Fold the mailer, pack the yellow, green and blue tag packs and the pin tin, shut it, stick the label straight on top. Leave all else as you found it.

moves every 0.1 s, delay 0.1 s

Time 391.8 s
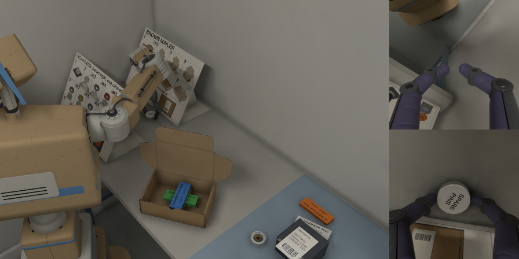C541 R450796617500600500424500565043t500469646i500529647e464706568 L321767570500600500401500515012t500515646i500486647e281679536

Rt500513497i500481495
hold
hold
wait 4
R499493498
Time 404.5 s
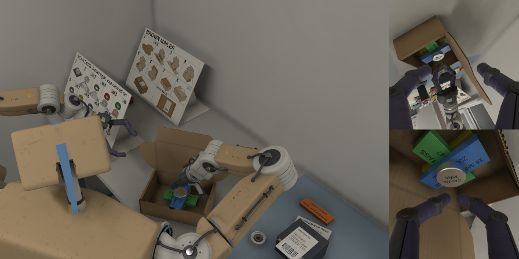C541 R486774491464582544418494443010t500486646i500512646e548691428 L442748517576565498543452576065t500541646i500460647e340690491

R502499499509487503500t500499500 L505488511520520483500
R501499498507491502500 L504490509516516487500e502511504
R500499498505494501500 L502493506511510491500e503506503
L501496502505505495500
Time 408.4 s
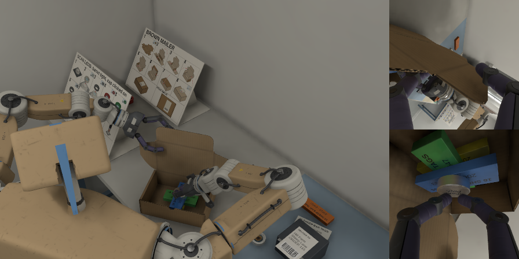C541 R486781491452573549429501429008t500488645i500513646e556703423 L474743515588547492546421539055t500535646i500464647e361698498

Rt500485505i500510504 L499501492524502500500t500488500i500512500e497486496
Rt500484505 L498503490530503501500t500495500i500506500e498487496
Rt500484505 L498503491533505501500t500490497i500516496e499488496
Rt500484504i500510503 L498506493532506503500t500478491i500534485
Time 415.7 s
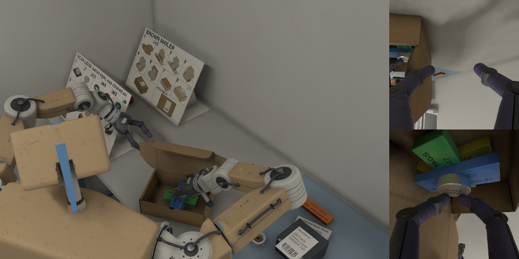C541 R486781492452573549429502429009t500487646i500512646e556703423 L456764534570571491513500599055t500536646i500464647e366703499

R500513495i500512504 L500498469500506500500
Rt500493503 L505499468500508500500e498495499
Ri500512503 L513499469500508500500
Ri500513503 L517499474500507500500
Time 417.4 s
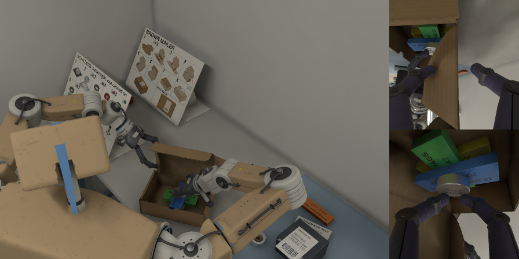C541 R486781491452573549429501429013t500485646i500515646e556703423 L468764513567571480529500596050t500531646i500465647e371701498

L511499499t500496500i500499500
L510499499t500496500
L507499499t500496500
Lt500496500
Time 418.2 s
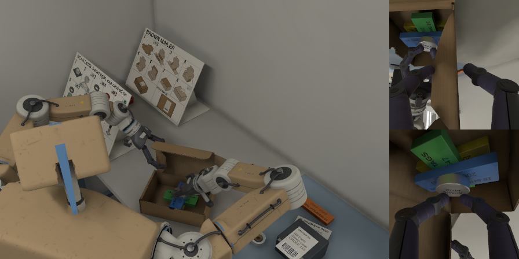C541 R486781491452573549429501429013t500485646i500515646e556703423 L473764512568571480528500596040t500521646i500464647e376702498

Lt500496500
Lt500496500
Rt500492502 Lt500496500
Lt500496500
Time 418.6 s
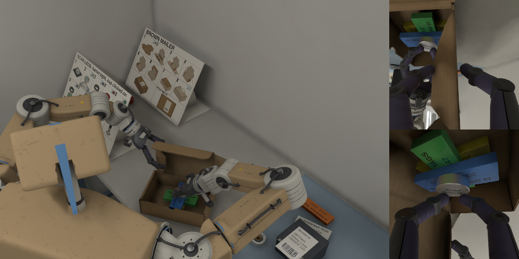C541 R486781491452573549429501429013t500485646i500515646e556703423 L473764512568571480528500596035t500516646i500464647e376702498

Lt500496500
Rt500493503 Lt500496500
Ri500511505 Lt500496500
Rt500494503 Lt500497499i500507499
Lt500487493i500524494
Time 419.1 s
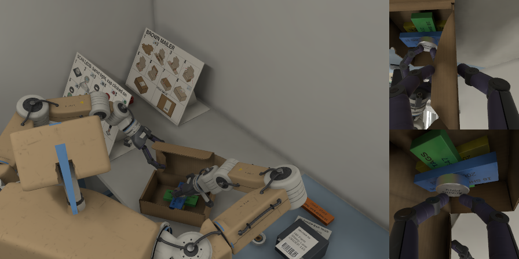C541 R486781491452573549429501429013t500485646i500514646e556703423 L473764512568571480528500596031t500511646i500464647e376702498

Lt500478487i500539486
Lt500475484i500540483
Rt500494502i500512504 Lt500479486i500528488
Lt500482488i500521491
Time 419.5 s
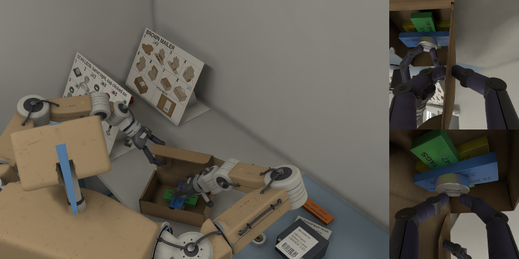C541 R486781491452573549430500429013t500485646i500514647e556703423 L474764512568571480528500596003t500502642i500483642e376702498

Li500522490
Rt500495502 Lt500480486i500525488
Ri500512503 Lt500474485i500530485
Lt500480489i500524490
L496498499500501499500t500494497i500509497
L494498497t500503499i500500499
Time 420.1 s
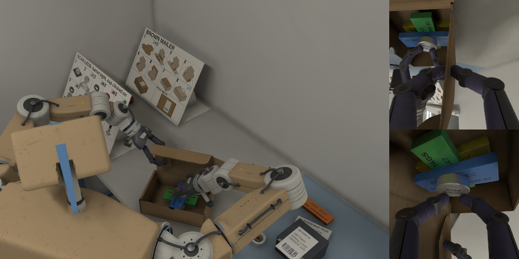C541 R486781491452573549429501429013t500485646i500515647e556703423 L473764512568571480528500596002t500501642i500482643e376702498

L492498494t500505499i500498499
Rt500494502 L490498492t500505499i500495500
L489499491t500526501i500480502
L488500491t500537501i500464502
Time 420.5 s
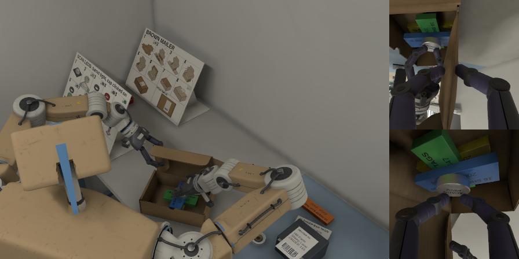C541 R486781491452573549429501429013t500486646i500515647e556703423 L471763510568570480529499596015t500510644i500479643e373702498

L484500495t500549497i500455499
L479499498t500531498i500475500
Ri500510504 L471499503t500509500i500495500
L466499507t500494502i500509501
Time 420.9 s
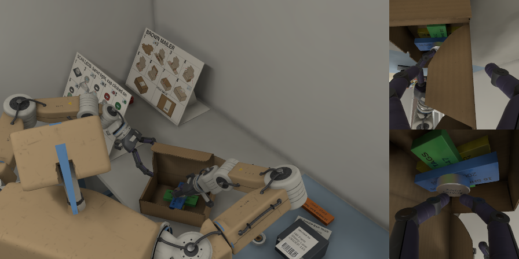C541 R486781491452573549429501429013t500485646i500515646e556703423 L464763508568570480529499596102t500557643i500439645e365701498

L471499507i500511501
L481500505t500496502
L491500503t500499501
L498499500
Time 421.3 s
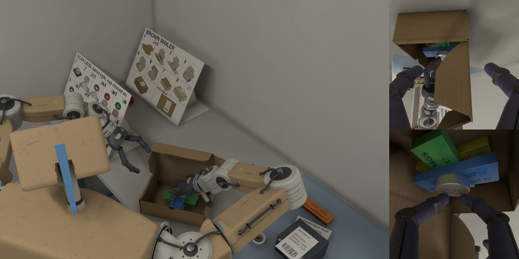C541 R486781491452573549429501429013t500485646i500515646e556703423 L452763511568570480529499596087t500551645i500448646e355701498

hold
hold
R501507496t500488502i500517504 L499500493500496501500t500496500i500507500e495497499
R502500496t500474500i500532501 L499501485500490502500t500490500i500513500e489497498
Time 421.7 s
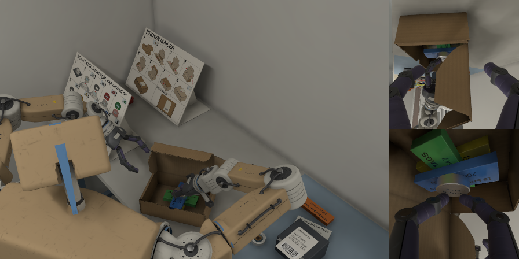C541 R486781491452573549429501429013t500485646i500515647e556703423 L452764511568570480528500596085t500551646i500450646e355701498

R502489495498499499500t500468499i500538499 L499503474500482503500i500513500e487498497
R505478491499498499500t500479498i500536497 L499504465500476504500t500492500i500512500e492495497
R518477482t500498499i500506498 L498504460500473504500t500495500i500512500e504493499
R532485471500499500500t500507501i500490500 L500504462500474504500t500493500i500512500
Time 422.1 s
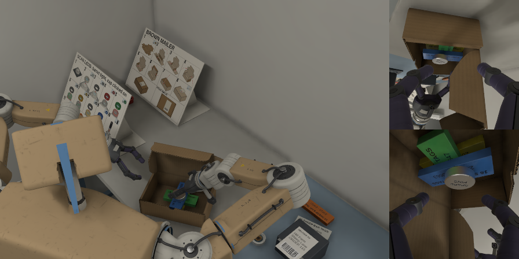C541 R488775488452575546430500428079t500455645i500551646e556699421 L451766500567574500499501600060t500541646i500464646e350699496

R540489468t500508501i500485501 L508504468500478503500t500489500i500512500
R543492471500498500500i500489500 L516505475500483503500t500488500i500512500
R546493484500494501500 L524507482500490502500t500488500i500512500
R548494499500491501500 L531508489500495501500t500488500i500505500
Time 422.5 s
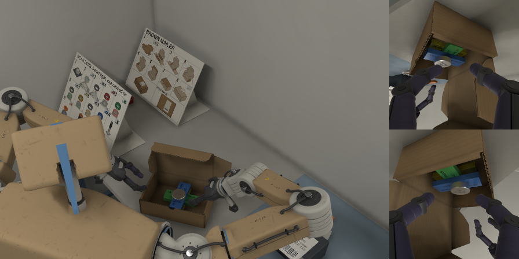C541 R506771476451574546432500427057t500464646i500537647e566699401 L456768488561577519470500595034t500529646i500478647e364694497

R548495512501489501500 L533508496t500488500i500505500
R549496519501487501500e497504516 L533508499t500496499i500506499e533507496
R548496521500487501500e492502530 L530508503t500488495i500522492e527509496
R547495523501488502500e486498541 L528509506t500494498i500507498e522512496
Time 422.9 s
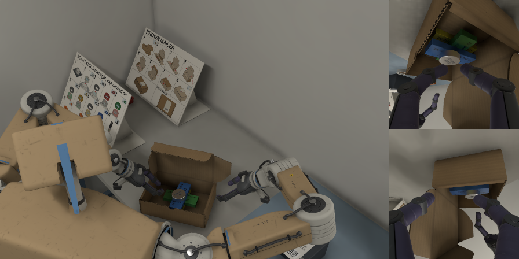C541 R528769482442572537446500416055t500464646i500536646e567701397 L470772486560577521467500595016t500517646i500485646e382695495

R539491530501491501500 L526510508t500486495i500515493e522513496
R528487538501495500500 L524508508t500504503i500490504
R515488543 L518506506
R505490544 L512504504
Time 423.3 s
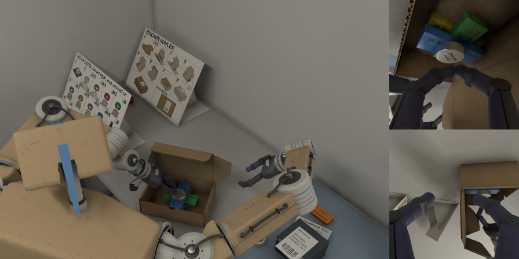C541 R544765496436570531456499410055t500464646i500536646e559700417 L482777490560577521467500595001t500511644i500493644e391700493

R497494536 L505502501
R492498524
R493500511 L499498499
hold
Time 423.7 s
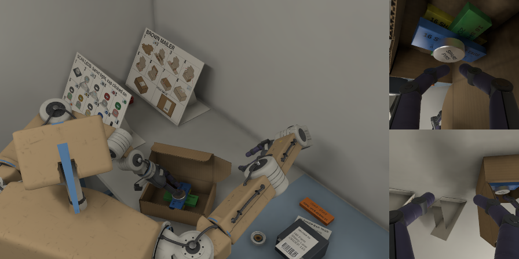C541 R543764510436571530457499410055t500464646i500536646e545708435 L485778491560577521467500595012t500515646i500486646e394701492

hold
hold
hold
hold
R496498497
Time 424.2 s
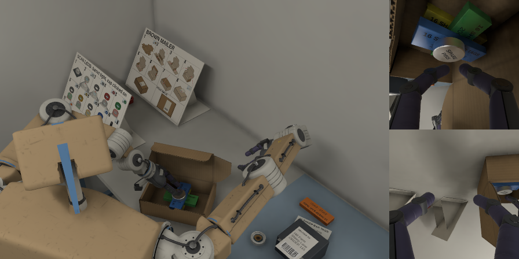C541 R543764510436571531456500410055t500464646i500536646e544709436 L485778491560577521467500595013t500515646i500486646e394701492

R495498497 L498499499
R495498497500499499500
hold
R497498498500500500500 L498498500
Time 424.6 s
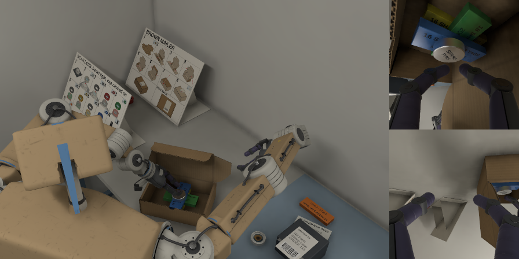C541 R542764510437571530457500410055t500464646i500536646e544708436 L484778491560577521467500595013t500515646i500486646e394702492

hold
hold
R498498496500501500500 L500502497500501499500
R500497495501502500500 L501506495
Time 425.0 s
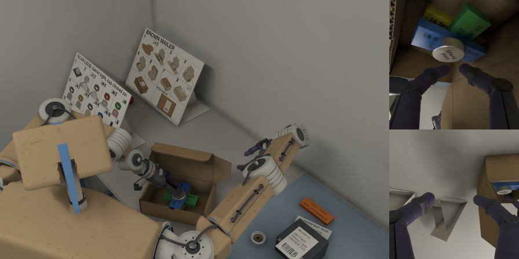C541 R542764510436571530457500410055t500464646i500536646e544708436 L484778491560577521468500595013t500515646i500486646e394701492

R500497495 L500508496
L499508497
L499508499
L498510499
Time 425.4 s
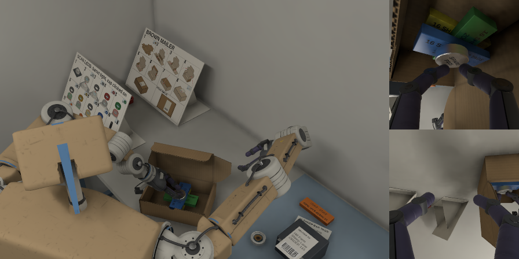C541 R543763509437571532455501411055t500464646i500536646e546706434 L485781490561576521468500595012t500515646i500486646e394704493

L498511499
hold
Li500501500
Lt500496499i500507498
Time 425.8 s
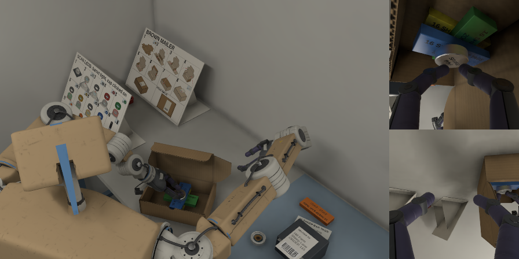C541 R543763509437571532455500411055t500464646i500536646e546707435 L485781490562575521468499595012t500515645i500486646e394705493

Lt500493498i500512496
L498511498t500490496i500516493
Lt500493498i500511496
R500497499 Lt500506503i500490504
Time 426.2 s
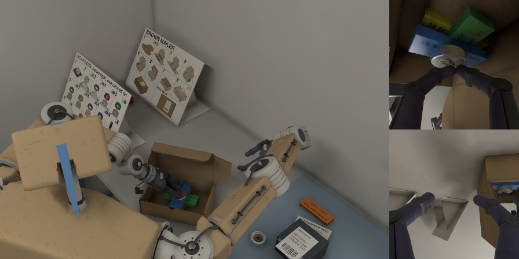C541 R543764509437571532455500411055t500464646i500536646e546707435 L485781491562575522468499595000t500509642i500496642e394705493

Lt500508505
Lt500509505
Lt500509505i500491503
Lt500509505i500492503
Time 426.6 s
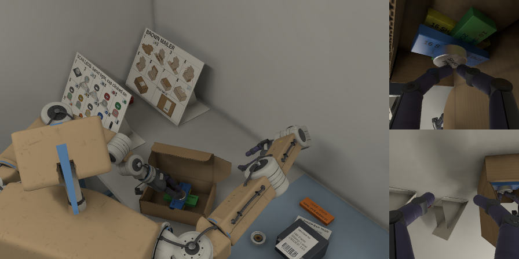C541 R543763509437571532455500411055t500464646i500536646e546708435 L485781490562575522468499595004t500511644i500490644e394705493

Lt500510505i500492503
Li500492503
R497499499 Lt500511505i500492503
R492499501 Lt500511505i500492503
R486499502 Lt500512505
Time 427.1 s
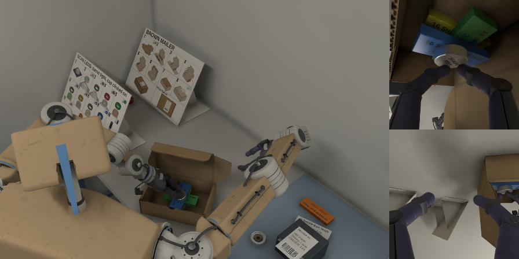C541 R543763509437571532455500411055t500464646i500536646e545708435 L485781490562575522468499595008t500512645i500487645e394705493

R478499502500500501500 Li500492503
R475499497499500501500 Lt500513504i500492503
R479498485499498500500
R483498475500496500500 Lt500514504i500492503
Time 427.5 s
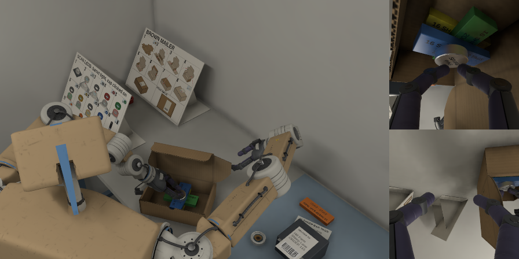C541 R535764510436570532455499411055t500464646i500536646e547704433 L485781490562575521468499595010t500513646i500486646e394705493

R481498473500494500500
R477498477500493500500 Lt500514505
R472498482500492500500i500503501 L497511500
R471498487500492500500i500504501 Lt500513504i500491503
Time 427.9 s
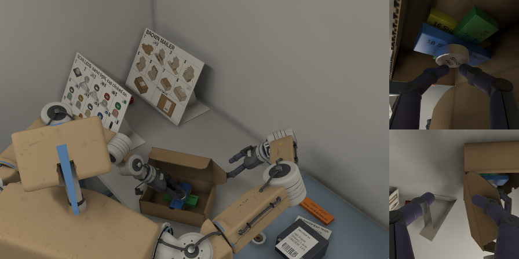C541 R527764500434570527462500408052t500464646i500533646e555700423 L485781489562575521468500595012t500514646i500486646e394705493

R477498492499494500500i500505501 Lt500513504i500492503
R483498496499496500500i500507501
R490499498i500509501 Lt500513504
R496499499500499501500
